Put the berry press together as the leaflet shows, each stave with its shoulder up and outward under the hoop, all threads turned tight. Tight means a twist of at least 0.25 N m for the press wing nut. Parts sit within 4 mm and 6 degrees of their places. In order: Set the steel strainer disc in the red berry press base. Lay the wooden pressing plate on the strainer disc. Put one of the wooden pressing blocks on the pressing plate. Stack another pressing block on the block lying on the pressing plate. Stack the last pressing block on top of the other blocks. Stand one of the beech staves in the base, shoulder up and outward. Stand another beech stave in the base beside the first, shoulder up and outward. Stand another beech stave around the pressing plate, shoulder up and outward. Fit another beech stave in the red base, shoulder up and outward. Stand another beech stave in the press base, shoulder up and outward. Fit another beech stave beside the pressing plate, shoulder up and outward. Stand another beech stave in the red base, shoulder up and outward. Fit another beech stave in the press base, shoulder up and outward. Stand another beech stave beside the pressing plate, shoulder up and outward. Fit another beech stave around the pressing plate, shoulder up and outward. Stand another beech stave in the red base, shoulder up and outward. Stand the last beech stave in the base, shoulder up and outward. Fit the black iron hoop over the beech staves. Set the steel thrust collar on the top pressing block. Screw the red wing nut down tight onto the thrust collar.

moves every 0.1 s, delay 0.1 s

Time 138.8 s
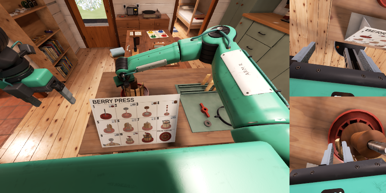C552 R469624364485594530589500546022e567543340 L423577300500600500600500509110e345547257

R507461491500498500500e509477495
R516454487500494500510e522473493
R529453487500489500500e538477491
R544459490500485500500e553484488
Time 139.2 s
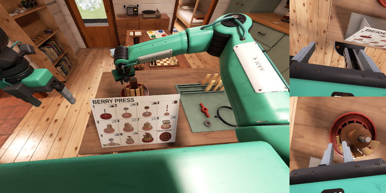C552 R472610361484594530587499550031e572535338 L424577300500600500600500509110e346547257

R555469495500481500500e564493485
R560478500500478500500e568503482
R563487503500477500500e568512479
R564494504499478500500e565516475
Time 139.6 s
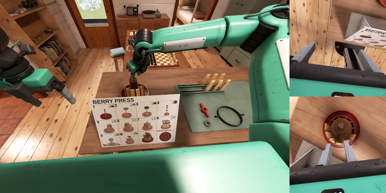C552 R495595359475594524568499573032e604532329 L423577300500600500600500509110e345547257

R565498506499480500500
R565502507500481499500
R565504508500482499500
R564506508500483500500e543520469
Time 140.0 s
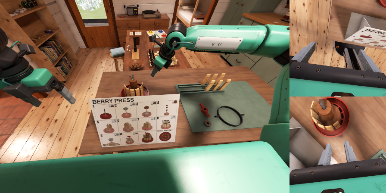C552 R518594362470594516547500588032e623538320 L423577300500600500600500509110e345547257

R563508509500484500500e536516470
R563510509500485499500
R562511510500486499500
R562512510500488500500
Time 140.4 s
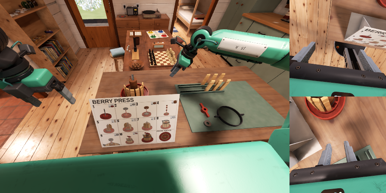C552 R545598366466594509525500597032e640545307 L423577300500600500600500509110e345547257

R562512510500489500500
R561513510500490499500e515509480
R560514510500491499500e511506484
R560514511500492499500e509508487
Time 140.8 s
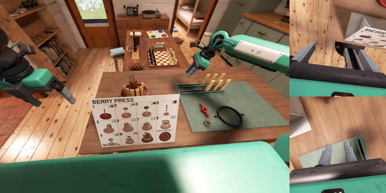C552 R574604372465594502507500600032e650552294 L423577300500600500600500509110e344547257

R560515511500493499500e507507489
R560516511500494499500
R559516510500495499500
R555515510500496500500
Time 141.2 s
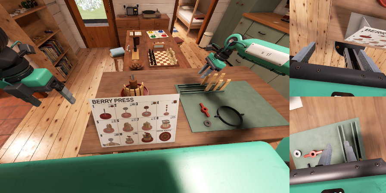C552 R596609377466594499497500600032e652554291 L423576300500600500600500509110e345547257

R550514509500497500500
R542512508500498499500
R535510507
R526507505
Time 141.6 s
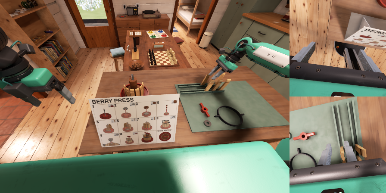C552 R618616381465594497493501600032e652557290 L423576300500600500600500509110e344547257

R519504503
R511502502
hold
R501499499
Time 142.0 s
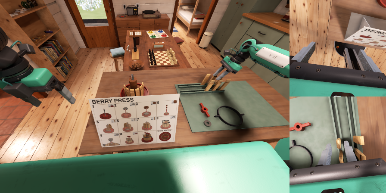C552 R627619384466594497493501600032e652558292 L423576300500600500600500509110e344547257

hold
hold
hold
R499499499
R498499499
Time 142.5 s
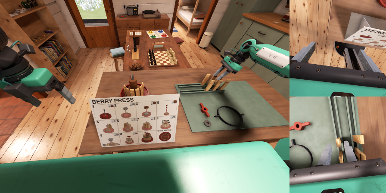C552 R627619383466594497493501600032e652558291 L423576300500600500600500509110e344547257

hold
R498498499
Re498495503
hold
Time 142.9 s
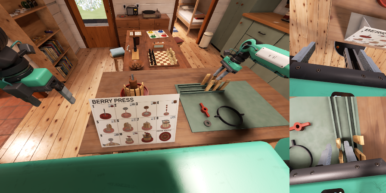C552 R626619383466594497493501600032e652558291 L423576300500600500600500509110e344547257

R500500499
R500506499501499500500
R500511499501499500494
R500514499
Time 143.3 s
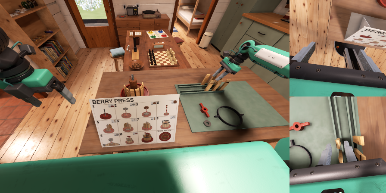C552 R626621384466594497492500600032e652558292 L423577300500600500600500509110e345547257

R500515499500500500492
R500514499
R500511499
R500506498
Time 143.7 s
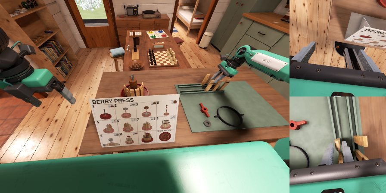C552 R627627383466594497492500600022e651560292 L423577300500600500600500509110e344547257

R499502499500500500478
R499501499
R499500499
hold
R499498499
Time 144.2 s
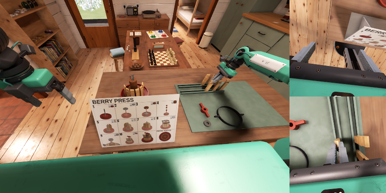C552 R627628383466594497492500600007e651561292 L423577300500600500600500509110e345547257

R499489499
R499476499
R497460499501502500500
R492451501501505500500
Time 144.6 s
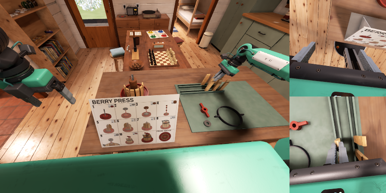C552 R626620383466594498493500600007e652558291 L423577300500600500600500509110e344547256

R480447506500512500500
R466449511499519500500
R454457515500526500500e494483508
R448466517500531500500
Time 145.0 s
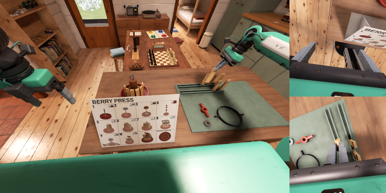C552 R614600388467594507519500598007e651552292 L423577300500600500600500509110e344547257

R443474517500534500500
R441479517500534500500
R438483517501533501500
R436487515501532501500e476482528
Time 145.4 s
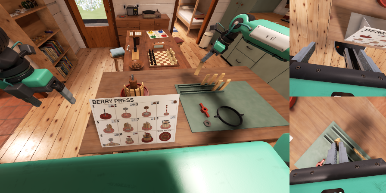C552 R589590395474594521563500578007e645546300 L423577300500600500600500509110e345547257

R435491513500531500500e470481532
R434493511500529500500e465481534
R434496509500527500500e460481535
R434497506500525500500
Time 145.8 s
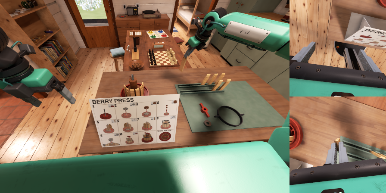C552 R561588400486594530589499545007e632538313 L423577300500600500600500509110e345547257

R434499503501522501500
R433502500501519501500
R434504497500517500500
R434505495500515500500e445490526
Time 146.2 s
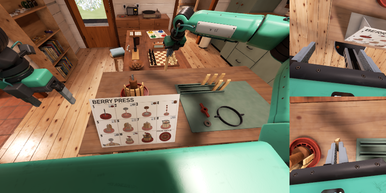C552 R533589401495594533598499518007e611533326 L423577300500600500600500509110e345547257

R435507491500512500500e445492522
R436508488501510501500e446496519
R436510485501508501500
R438511483500506501500
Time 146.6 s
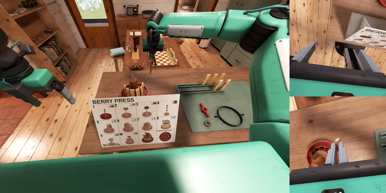C552 R506593396500594534600499502007e589530334 L423577300500600500600500509110e345547256

R439514479500504500500
R441516477500503500500
R443518474500502500500
R446520472501502501500
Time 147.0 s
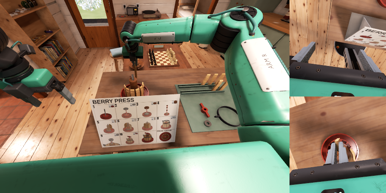C552 R483599388502594534600499497007e572532337 L423577300500600500600500509110e345547256

R454523471e457509501
R463525472
R477525475
R491525479
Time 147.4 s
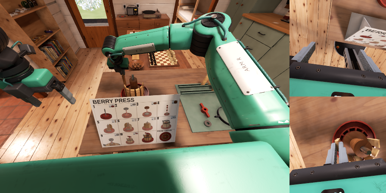C552 R464611376502594535600499496007e553537338 L424577300500600500600500509110e346547257

R502520487
R508513493
R507506497
R503502498
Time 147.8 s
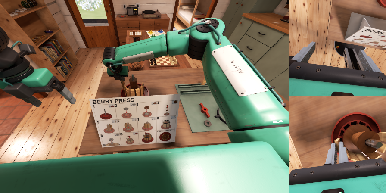C552 R465617372502594535600500496007e554539338 L424577300500600500600500509110e345547257

hold
hold
hold
hold
R503499499
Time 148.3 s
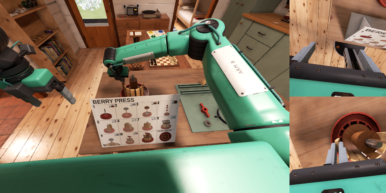C552 R465617372502594535600500496007e554539338 L424577300500600500600500509110e345547257

R503499500
hold
hold
hold
R503499498
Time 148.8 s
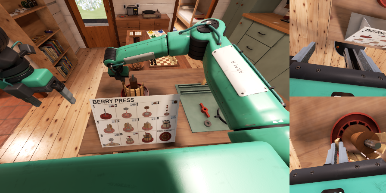C552 R466617372502594535600500496007e554539338 L424577300500600500600500509110e345547257

R505500497
R505502497
R503504498
R501506499
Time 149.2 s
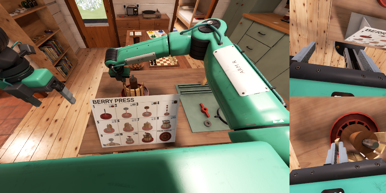C552 R467619372502594535600500496007e555540339 L423577300500600500600500509110e345547257

R500507499
R501508499
R501509499
R501509499
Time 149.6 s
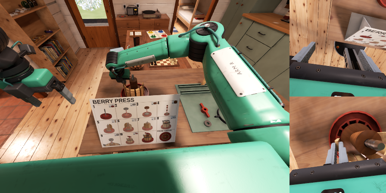C552 R467622372502594535600500496007e555542339 L423577300500600500600500509110e345547257

R501507499
R502504499
R502502499
hold
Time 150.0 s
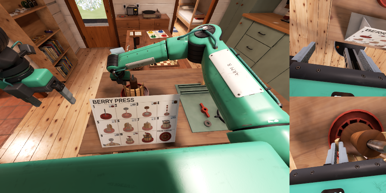C552 R467625372502594535600500496007e554543339 L424577300500600500600500509110e345547257

R501501499
hold
hold
R501501499500500500515
hold
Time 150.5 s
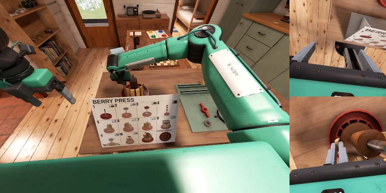C552 R467625372502594535600500496007e554543339 L423577300500600500600500509110e345547257

hold
hold
R501493499
R501482499
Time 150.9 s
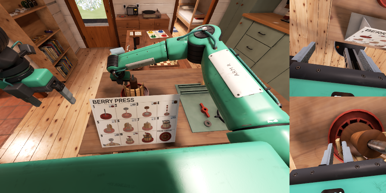C552 R467625372502594535600500496022e554543339 L424577300500600500600500509110e345547257

R502469499
R503457499500502500500
R511450500499505500510e509473494
R524447502499508500500
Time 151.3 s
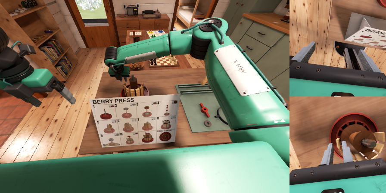C552 R467614372502594535600500495022e556537338 L424577300500600500600500509110e345547257

R539452504500511500500
R551462506500515500500
R559474506500517500500
R563484507500517500500
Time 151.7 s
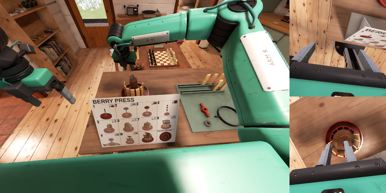C552 R485593374508594533597500476032e573524335 L424576300500600500600500509110e345547257

R565491508500517500500e544492491
R565496508499517500500
R565500508499517500500
R566504509500517499500
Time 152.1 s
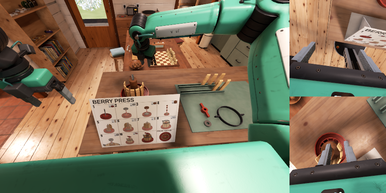C552 R511590378516594530588500453032e593523330 L423577300500600500600500509110e345547257

R566506509500517499500
R565508509500517500500e537506487
R564510509500518500500
R563511510500518499500
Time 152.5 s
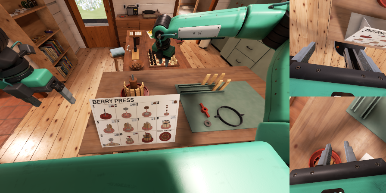C552 R538593383523594525574500432032e609525324 L423577300500600500600500509110e345547256

R563513511500517499500
R563514511500517500500
R564515511500517500500e525511487
R563515511500517500500e521510488
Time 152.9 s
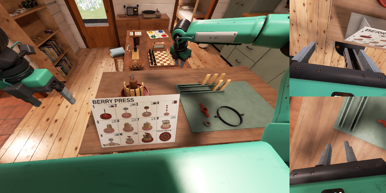C552 R565599388529594518554500416032e622530318 L423577300500600500600500509110e345547256

R562516511500517500500e518511490
R561518511500518499500
R561518511500518499500
R560519511500517500500
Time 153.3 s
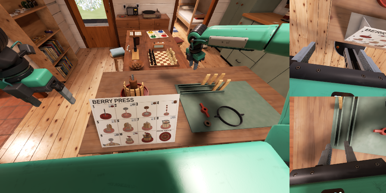C552 R587605393532594511534500406032e628534315 L423577300500600500600500509110e345547257

R557519511500515500500
R552518510501511500500
R545515508501508499500
R537513506501505499500
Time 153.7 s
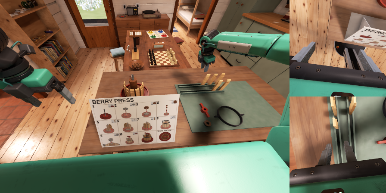C552 R614614398533594504511500401032e633542312 L423577300500600500600500509110e345547256

R528510504e500505502
R520508503
R512504501500500500500
hold
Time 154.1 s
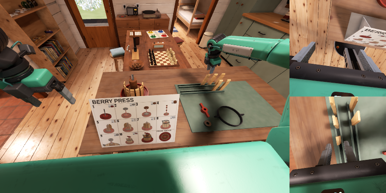C552 R625619401534594503508500400032e634544312 L423577300500600500600500509110e345547256

R501499499
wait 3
R499499499
R498499499
hold
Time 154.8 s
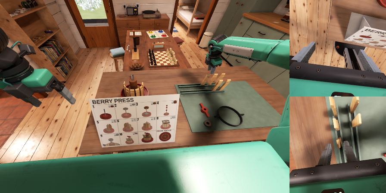C552 R626619401534594503508500400032e634544312 L423577300500600500600500509110e345547256

hold
hold
R501505498
R503511498500500500494
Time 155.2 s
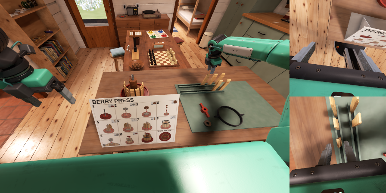C552 R625619401534594503508500400032e634544312 L423577300500600500600500509110e345547256

R503514498
R502514499501500500494
R500513499
R500511498
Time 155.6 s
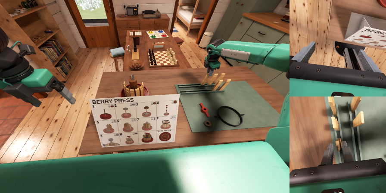C552 R626626400534594503508500400022e634546312 L423577300500600500600500509110e345547256

R499506499
R500503499500500500478
hold
hold
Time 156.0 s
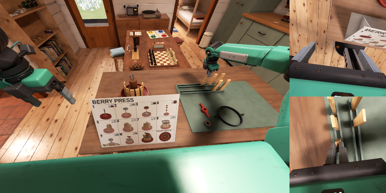C552 R626628401534594503508500400007e634548313 L423577300500600500600500509110e345547257

hold
R500498499
R500488499
R499476499
R496461497500498500500
R491451496500495500500
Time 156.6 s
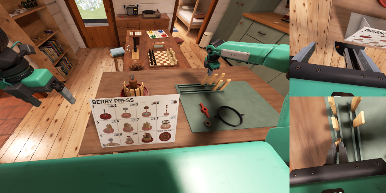C552 R626622400534594503508500400007e635545311 L423577300500600500600500509110e345547256

R477449493500487500500e502477492
R461455490500479500500
R447465488500473499500
R440477487500471499500
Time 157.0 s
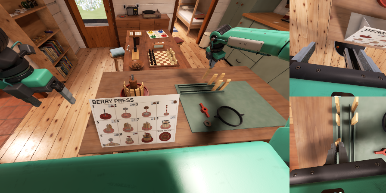C552 R614602397533594511531501405007e637536307 L423577300500600500600500509110e345547257

R436487487500470500500e493491504
R435493488499469501500e490491507
R434498488499469500500e488494510
R434501489500469500500e485496513
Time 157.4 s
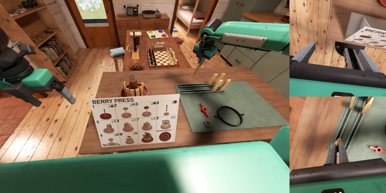C552 R591598393527594522565500424007e635533308 L423577300500600500600500509110e345547257

R433505490500469501500e483497515
R434507490500469501500
R434509491500469501500
R435510491500469501500
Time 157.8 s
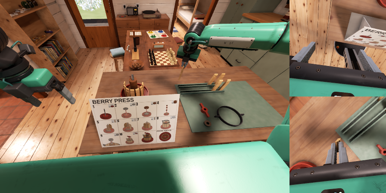C552 R563599388514594531592499460007e628531314 L423577300500600500600500509110e345547257

R435512492500470501500e472504522
R435514492500470500500e469505523
R435515493500469500500e467508523
R437515493500470501500e467511522
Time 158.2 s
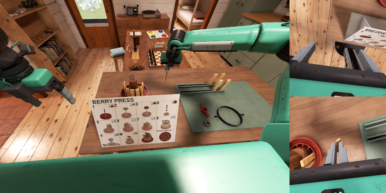C552 R532606384498594534600499509007e613534325 L423577300500600500600500509110e345547257

R442516493500475501500e467511520
R449515494500481501500
R457514495500487501500
R466512495501493501500
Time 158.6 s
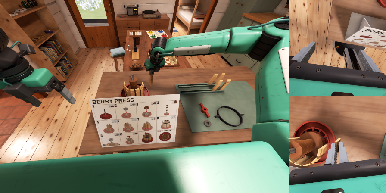C552 R511612382487594531592500540007e603537331 L423577300500600500600500509110e345547256

R477510495
R486508495
R494504496500500500500
R499501498
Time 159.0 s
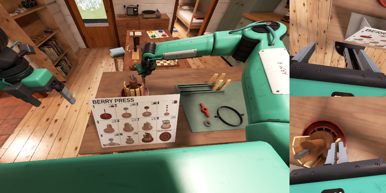C552 R499617380485594530589500546007e594540335 L423577300500600500600500509110e345547256

hold
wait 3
R502499499
R503499499
hold
